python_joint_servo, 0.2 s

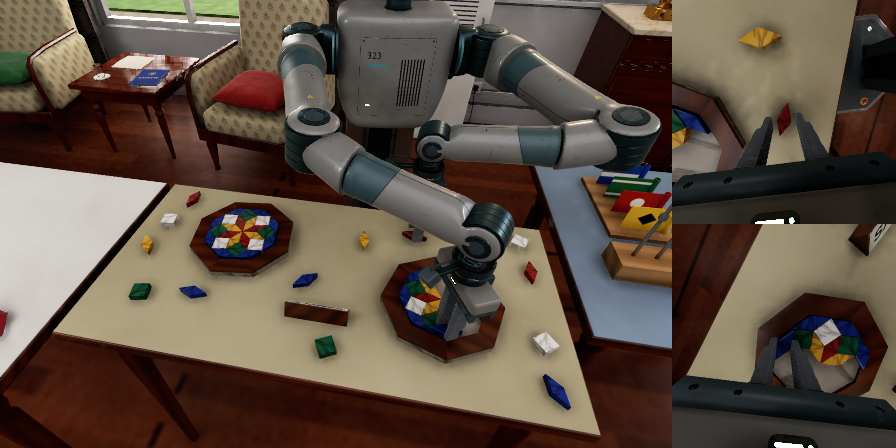R joints 88 -2 -94 56 -90 85 -48, 709 73 47, 0 0 -100, -96 -27 0, 23. L joints 88 24 -100 129 -98 83 17, 419 55 29, 0 0 -100, -100 -2 0, 40. Torso joints 641. Base. Camera 1112 -145 695, -73 0 -68, -1 100 1
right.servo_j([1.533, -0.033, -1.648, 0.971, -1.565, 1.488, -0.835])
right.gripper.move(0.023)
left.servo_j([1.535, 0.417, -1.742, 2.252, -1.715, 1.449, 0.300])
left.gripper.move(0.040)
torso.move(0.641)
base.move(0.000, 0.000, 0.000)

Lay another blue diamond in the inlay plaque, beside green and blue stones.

right.servo_j([1.527, -0.033, -1.650, 0.968, -1.568, 1.483, -0.837])
right.gripper.move(0.001)
left.servo_j([1.528, 0.417, -1.747, 2.251, -1.726, 1.447, 0.301])
